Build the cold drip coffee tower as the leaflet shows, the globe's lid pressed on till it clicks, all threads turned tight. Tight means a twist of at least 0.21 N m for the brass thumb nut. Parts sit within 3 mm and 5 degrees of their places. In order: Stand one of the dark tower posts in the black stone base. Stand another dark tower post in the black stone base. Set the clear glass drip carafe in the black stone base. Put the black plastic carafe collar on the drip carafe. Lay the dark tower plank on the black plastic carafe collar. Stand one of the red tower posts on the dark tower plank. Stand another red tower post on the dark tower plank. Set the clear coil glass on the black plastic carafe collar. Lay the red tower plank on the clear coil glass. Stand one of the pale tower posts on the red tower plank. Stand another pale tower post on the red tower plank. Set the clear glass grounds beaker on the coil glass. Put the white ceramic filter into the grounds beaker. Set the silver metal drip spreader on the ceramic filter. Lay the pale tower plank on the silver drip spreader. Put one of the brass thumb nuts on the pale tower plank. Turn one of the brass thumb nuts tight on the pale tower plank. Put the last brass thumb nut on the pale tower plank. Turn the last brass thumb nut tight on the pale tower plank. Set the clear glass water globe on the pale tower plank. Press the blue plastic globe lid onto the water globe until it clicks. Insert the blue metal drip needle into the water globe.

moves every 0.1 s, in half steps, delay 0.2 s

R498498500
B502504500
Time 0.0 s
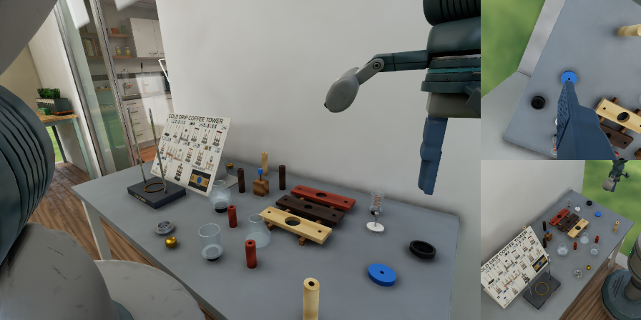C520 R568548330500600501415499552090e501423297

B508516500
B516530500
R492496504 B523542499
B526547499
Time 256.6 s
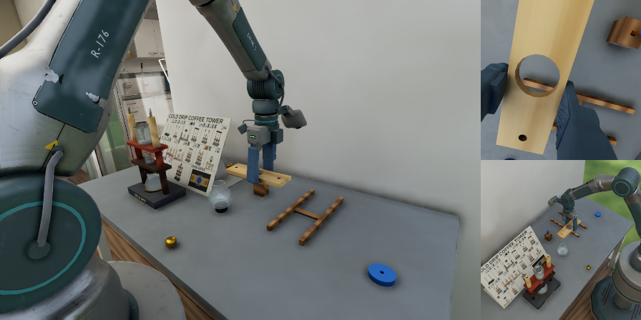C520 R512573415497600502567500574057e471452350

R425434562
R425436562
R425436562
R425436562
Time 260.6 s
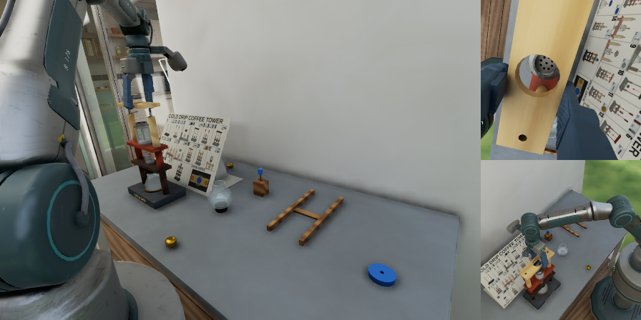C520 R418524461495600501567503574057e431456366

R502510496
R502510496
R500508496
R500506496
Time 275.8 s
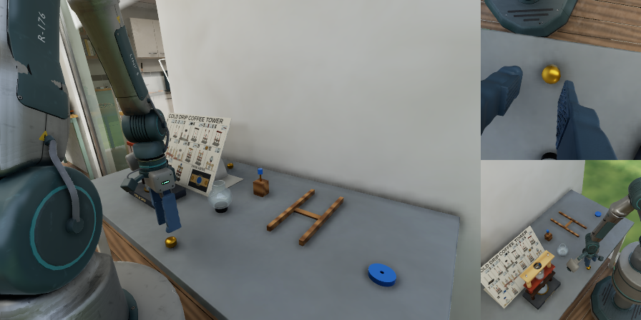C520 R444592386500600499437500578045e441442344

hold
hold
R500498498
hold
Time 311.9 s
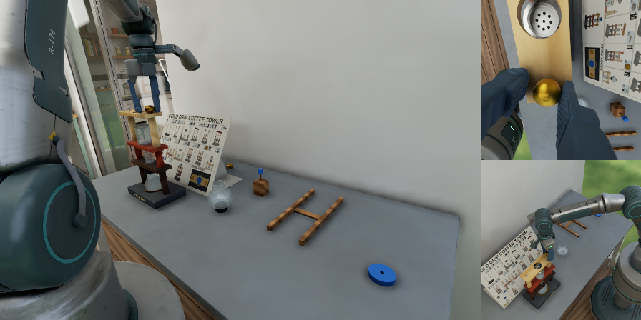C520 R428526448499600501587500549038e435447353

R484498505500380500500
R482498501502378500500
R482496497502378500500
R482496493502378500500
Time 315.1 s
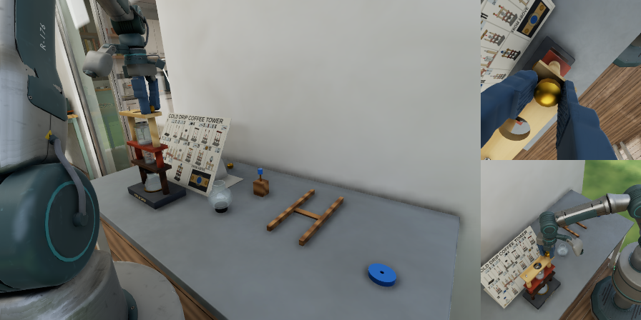C520 R423526442499600500457500410029e433445349

R497496510502608500500
R499496512502608500500
R501496512502608500500
R505496512502608500500
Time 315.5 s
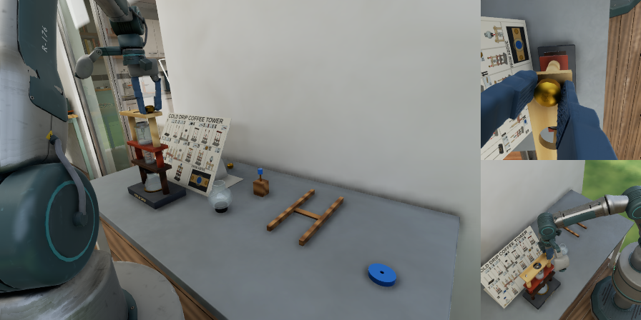C520 R422526444499600500407499464029e433446351

R507496512502606500500
R509496512502606500500
R511496509502608500500
R512496507502596500500
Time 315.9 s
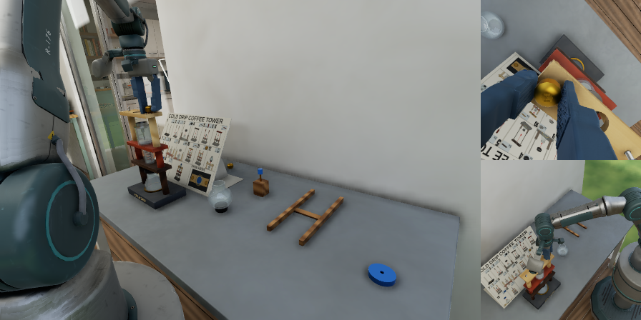C520 R421526447499600500407499537029e433447353

R510496503502572500500
R510496501502560500500
R510496499500566500500
R510496499500576500500
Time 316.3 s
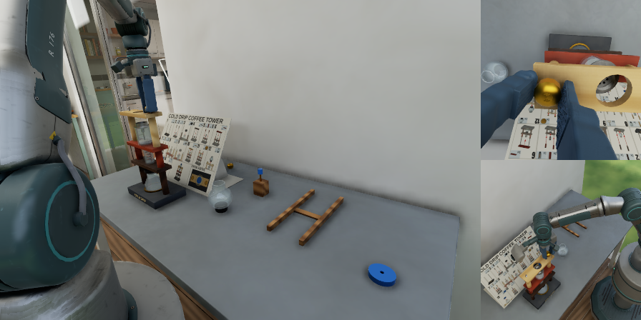C520 R423526449499600500449499586029e433448355

R510496499502578500500
R514496499502578500490
R514496497502578500500
R512496495502570500500
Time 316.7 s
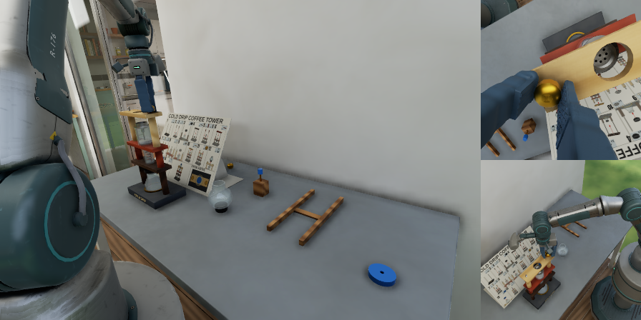C520 R424526449499600500496500600028e434448355

R512496495502560500500
R508496496502542500500
R506496496502524500500
R506496496502512500500
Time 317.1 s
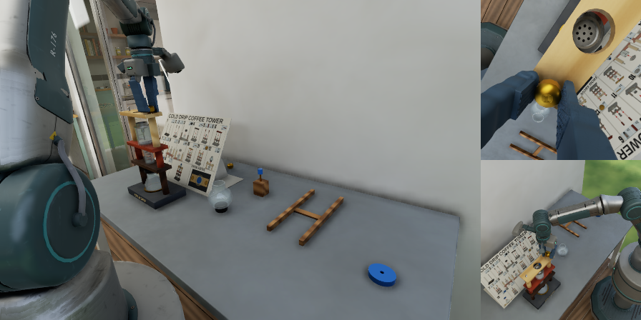C520 R426526449498600500543501590027e434448355

hold
R504496498500506498500
R506496498500508498500
hold
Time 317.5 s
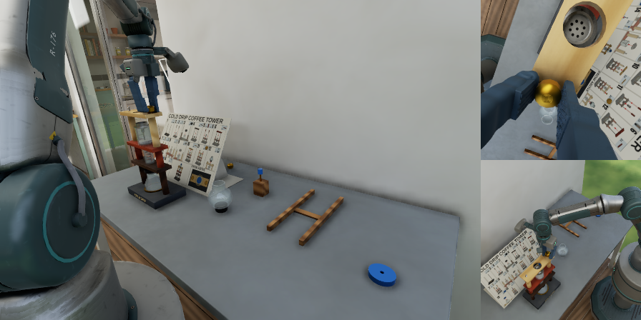C520 R426526449498600500552501585027e435447354

R504496498
hold
R504496498502502500500
hold
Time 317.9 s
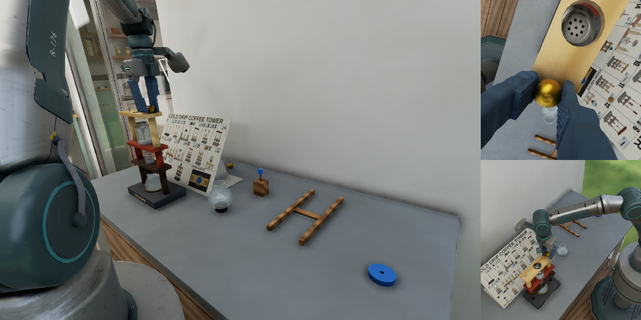C520 R427526449499600500555501584027e434448355

R504496498502502500504
hold
R506496500502502500514
hold
hold
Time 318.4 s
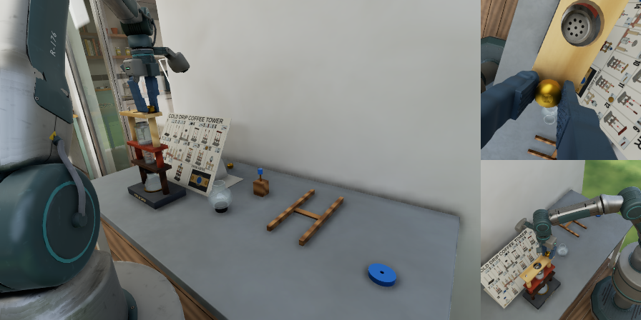C520 R427526449498600500555501584027e434448354

R498498496
hold
hold
hold
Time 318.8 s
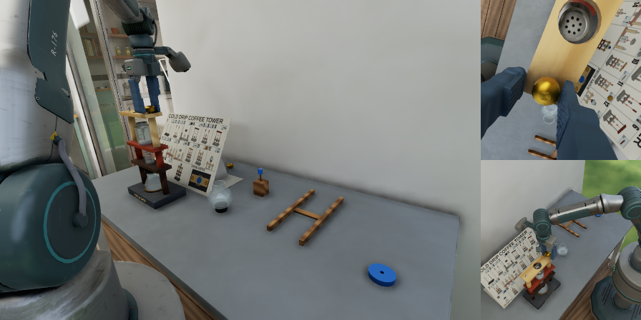C520 R427526449498600501556500583041e435448354

hold
hold
R502496496
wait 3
R500498496500500500489
hold
hold
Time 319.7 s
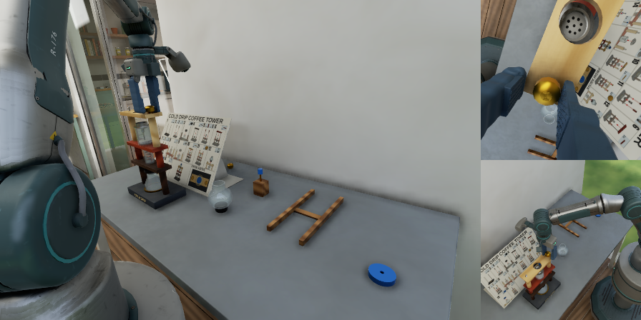C520 R427526449498600501556500583041e435447354

hold
R500496498500500500490
R500496496
hold
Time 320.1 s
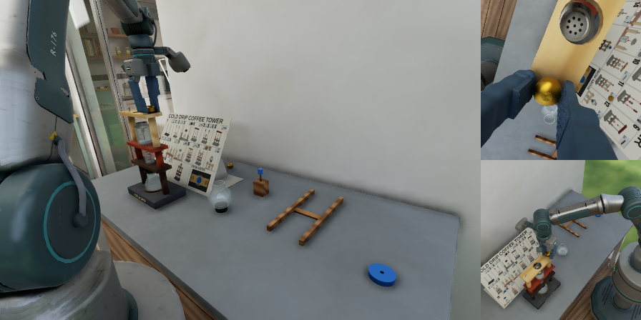C520 R427526449498600501556500583030e435447354

hold
R500496498500502500500
R502496496500516500490
R504496496502530500500
R504496496502540500500
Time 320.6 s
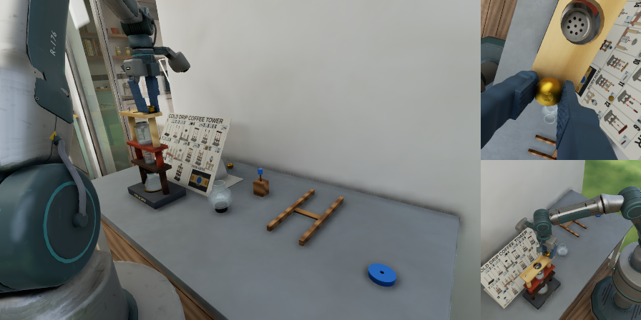C520 R427526449499600500556501583028e434447354

R504496496502538500500
R502496496500526500500
R500498498500490500500
hold
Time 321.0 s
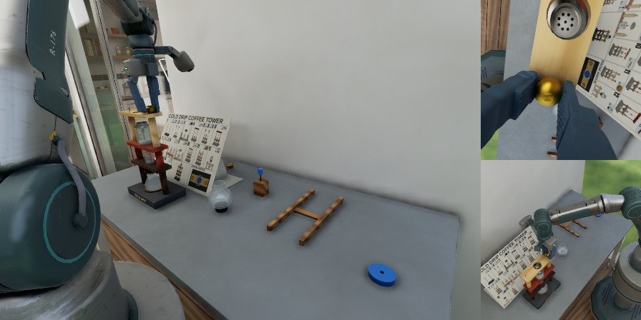C520 R428526448499600500572501569027e435447354

hold
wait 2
R502498498500498500504
R502498500500500500514
hold
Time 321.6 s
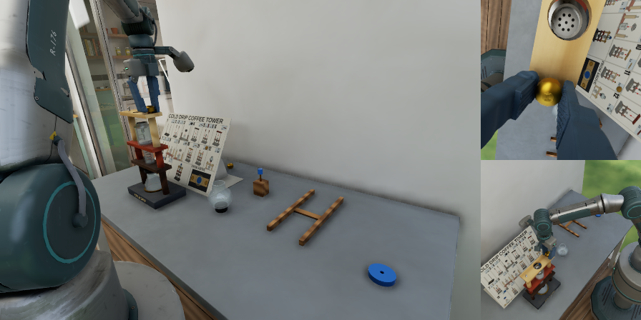C520 R427526448498600500569501572027e435447354

hold
hold
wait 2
R502478498
R504456500
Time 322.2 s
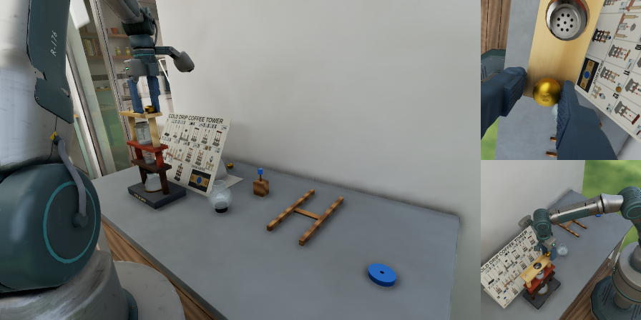C520 R428526448498600500569501572041e435448354

R504438500
R504436498502498500500
R514454495502494500500
R528478493500488500500
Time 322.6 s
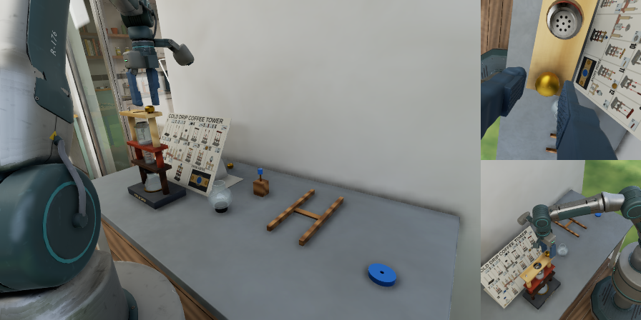C520 R428519449498600500569501572041e435447354

R552504489500478500500
R569520486500468500500
R583532484500462498500
R585540484500460498500
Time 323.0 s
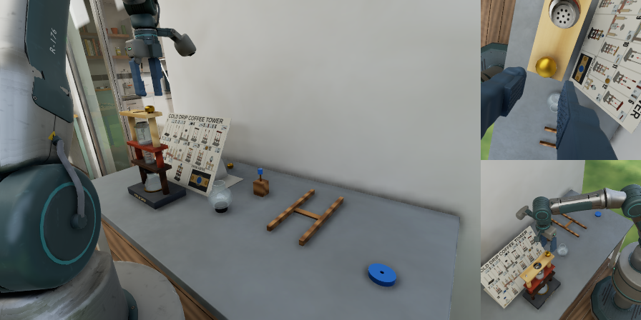C520 R433514448498600500562501578041e437446352

R585544484500460498500
R585544484500462500500
R585542484500462500500
R587544483500460500500
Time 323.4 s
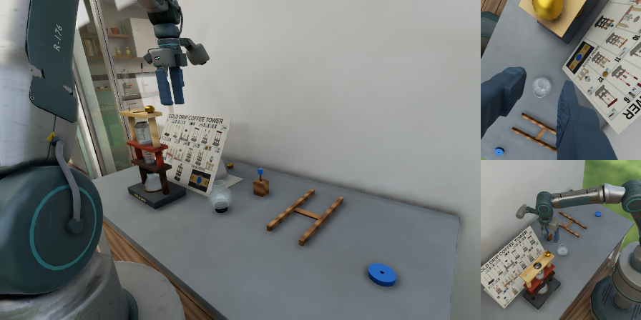C520 R451523445499600500538500592041e443446351

R587544483500460498500
R585544484500460498500
R585542482500460498500
R585542484502460500503
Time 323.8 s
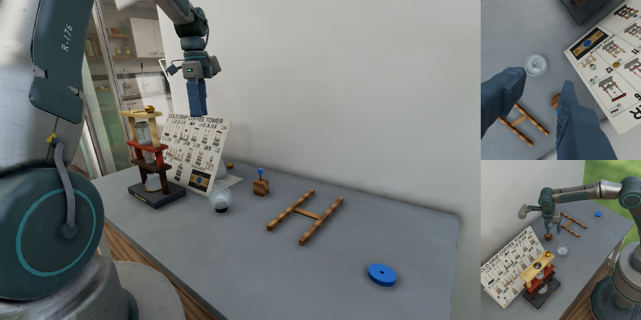C520 R469532443499600500511500599041e449447352

R587544483500460500500
R585544484500462498500
R585544486500462498500
R585544484500460498500
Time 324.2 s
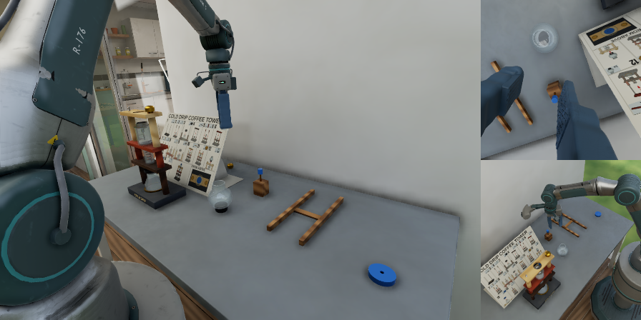C520 R487542440499600500482500598044e457449354

R587544483500460500500
R585544484500460500500
R585548486500460498500
R583552486500462498500
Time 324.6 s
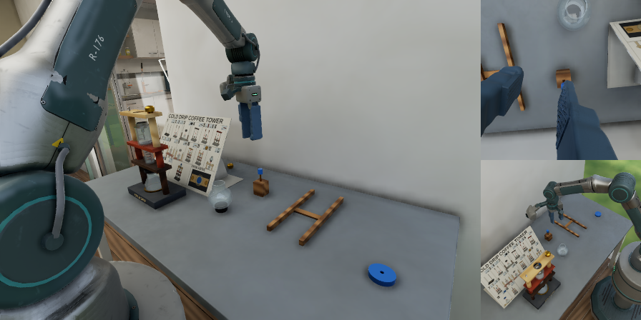C520 R505552437499600500455500589044e465453356

R579558486500464498500
R569562486500468498500
R546554492500478498500
R524540495500488500500
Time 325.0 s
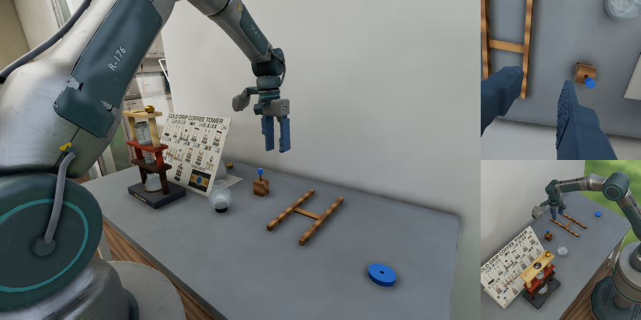C520 R522563434500600500432500574044e475460360

R508520498
hold
hold
hold
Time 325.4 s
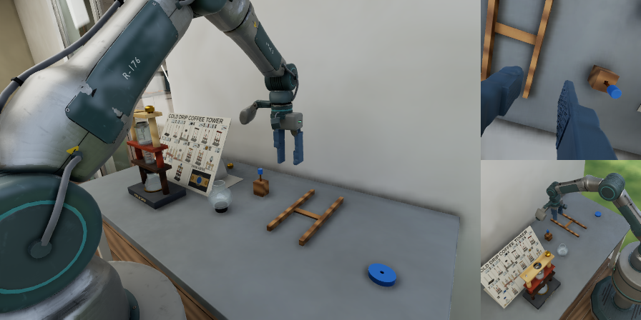C520 R529572433500600500424500565044e481465363

hold
hold
hold
R498498500
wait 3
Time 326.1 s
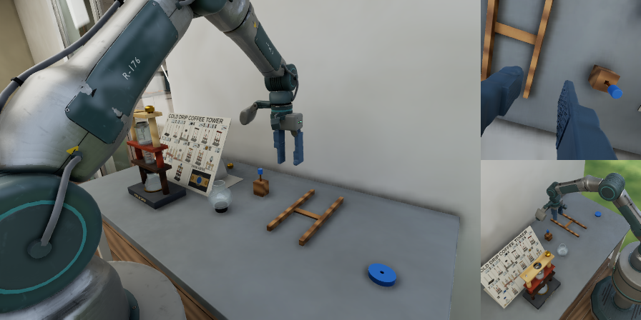C520 R529572433500600500425500566044e480465363

R498494498
R498486498e500492502
R498472498e502478504
R498460498e502464504
R498450498e502458504
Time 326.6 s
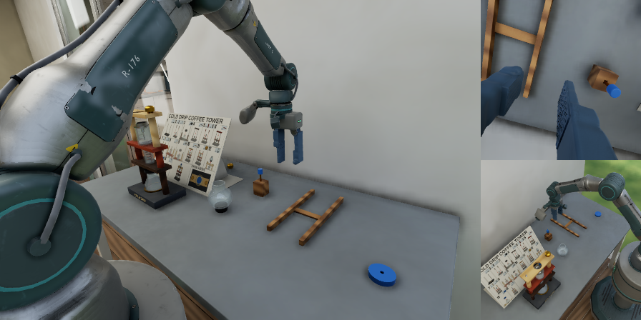C520 R529571434500600500425500566044e480464363

R500442498e500454502
R500440498e500454500
R500446498e500458502
R498452500e502462504
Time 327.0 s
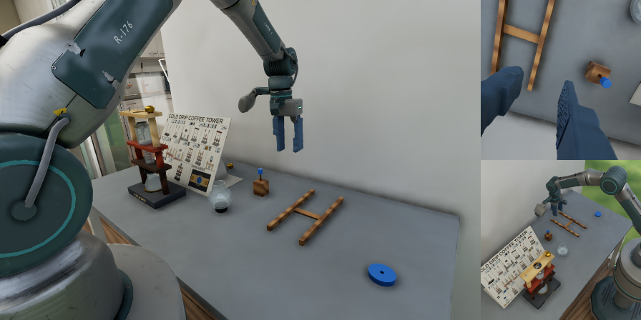C520 R529560433500600500425500566044e480455362

R498454500e502462504
R498454498e502460504
R500454498e502460504
R500452498e502460504
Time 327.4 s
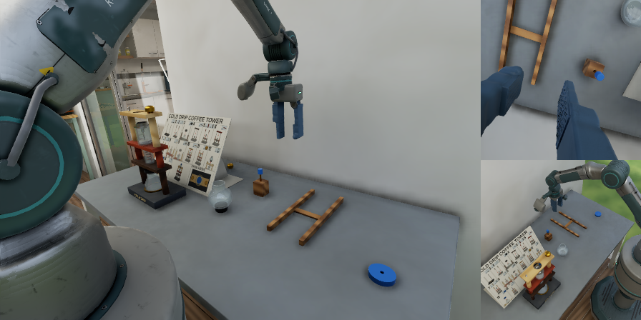C520 R529550434500600500425500566044e480445362

R500454498e502460504
R498452498e502458504
R498452498e502458504
R498452498e502458504
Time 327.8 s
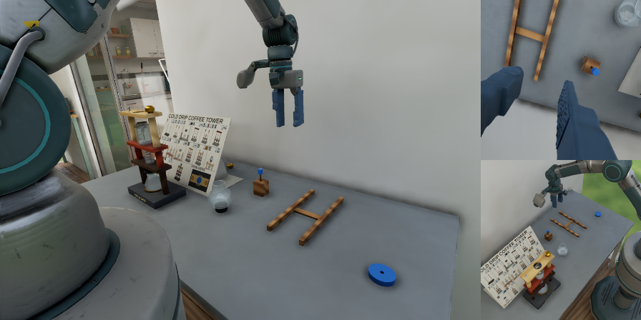C520 R529541434500600500425500566044e480436362

R498456498e502460506
R498466498e504466508
R498480498e504482506
hold
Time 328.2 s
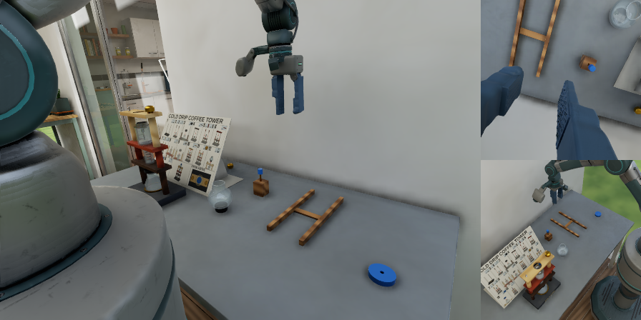C520 R529532434500600500425500566044e480426362

hold
hold
hold
hold
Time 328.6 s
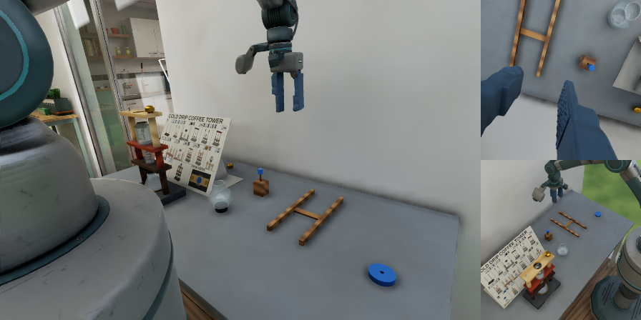C520 R529531434500600500425500566044e480423363

B501502500
B503507500
B507516500
B512526500
B517535500
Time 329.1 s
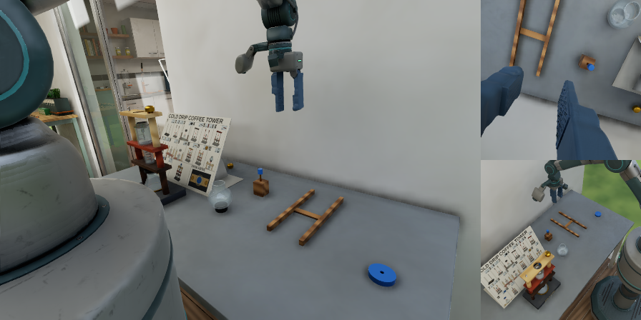C520 R528531434500600500425500566044e480423363

R496498502 B520542500
B523549500
B526555500
B528560500
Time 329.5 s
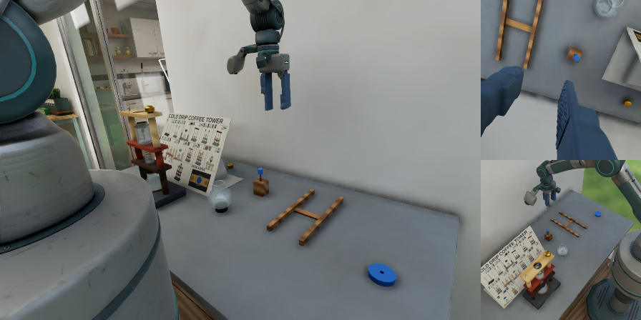C520 R520531447500600500425500566044e472424376

B530563500
B531565500
B531565500
B530564500
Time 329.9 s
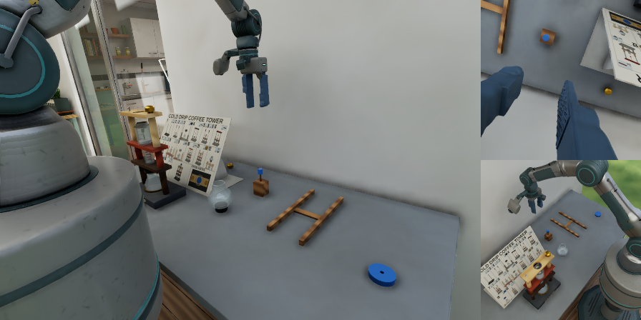C520 R506531469500600500425500566044e457424398

B529562500
B528559500
B525554500
B522548500
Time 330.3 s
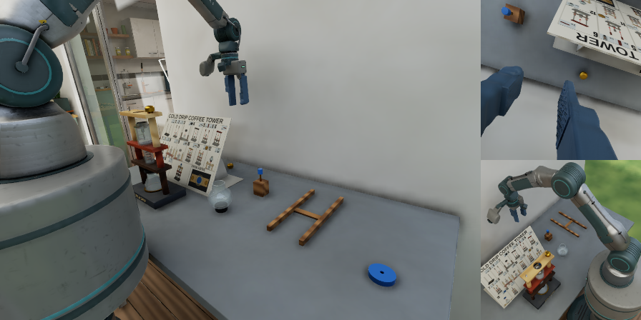C520 R489531493500600500425500566044e441423422

B519540500
B515532500
B511523500
B507514500
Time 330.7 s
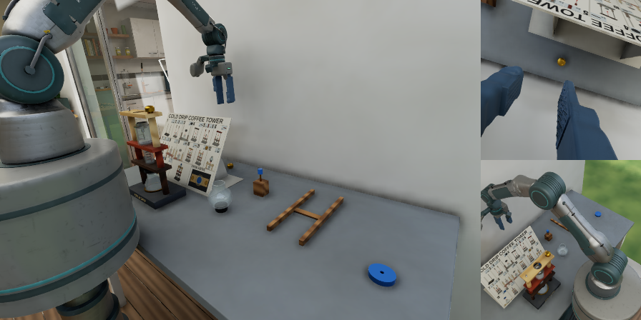C520 R477531512500600500425500566044e428423441

hold
hold
hold
hold
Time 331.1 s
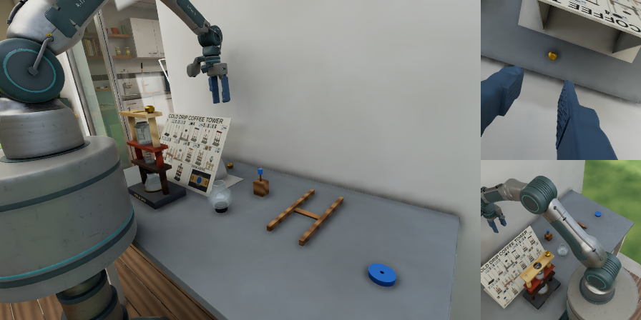C520 R473531518500600500425500566044e424423447

hold
R502516502
R508538504
R514568505
